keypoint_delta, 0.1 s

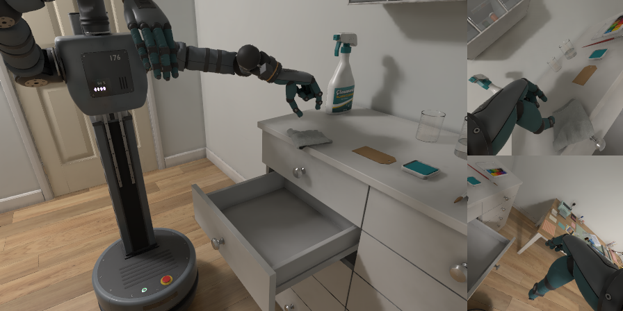R -149 100 621, 0 100 0, 49 0 -87, 96, tips 15 -12 123, 21 106 124, 4 106 125, -13 107 122, -28 104 102. L 202 255 806, 35 94 4, -93 35 -9, 22, tips 15 -21 124, 15 -72 125, 6 -43 74, -10 -40 66, -22 -39 59. Camera 1196, -2 44 90, 100 3 0

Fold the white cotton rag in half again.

R500500500500500500500500500 L461523493529492500517488499t500500500i500500500m500500500r500500500l500500500
